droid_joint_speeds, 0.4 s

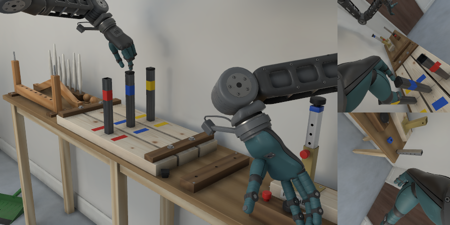R joints 0 44 -121 121 13 -104 154, -235 -246 197, -76 -11 -64, 45 -79 -41, 96, tips 15 -12 123, 21 106 124, 4 106 125, -13 107 122. L joints 23 55 -37 89 99 -75 -116, 462 292 267, 28 -17 -94, 52 86 0, 19, tips 15 -23 124, 15 -71 125, 6 -43 73, -10 -41 66. Torso joints 610. Base. Camera -816 -216 565, 91 25 -33, 27 -96 1

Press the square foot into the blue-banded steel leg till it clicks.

[0.00, 0.00, 0.00, 0.00, 0.00, 0.00, 0.00, 0.00, 0.000, 0.000, 0.000, 0.000, 0.000, 0.000, 0.000, 0.000, 0.000, 0.000, 0.000, 0.000, -0.01, -0.04, -0.01, -0.09, -0.01, 0.01, -0.08, 0.80, 0.000, 0.000, 0.000, 0.000, 0.000, 0.000, 0.000, 0.000, 0.000, 0.000, 0.000, 0.000, 0.000, 0.000, 0.000, 0.000]
